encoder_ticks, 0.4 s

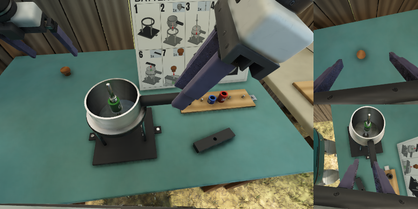R joints 97 35 -59 122 -70 94 12, 326 -40 200, 7 38 -92, 99 -16 1, 38. L joints 77 58 -54 97 -111 95 37, 570 361 122, 42 4 -90, 9 -100 0, 128. Torso joints 295. Base. Camera 145 2 396, 61 2 -79, 3 -100 0
3150,2447,1378,3437,1247,3113,2183,38,2922,2703,1432,3146,787,3132,2464,128,295,0,0,2048

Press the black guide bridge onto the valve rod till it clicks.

3011,2618,1416,3471,1284,3135,1840,45,2922,2702,1432,3146,786,3133,2465,128,295,0,0,2048
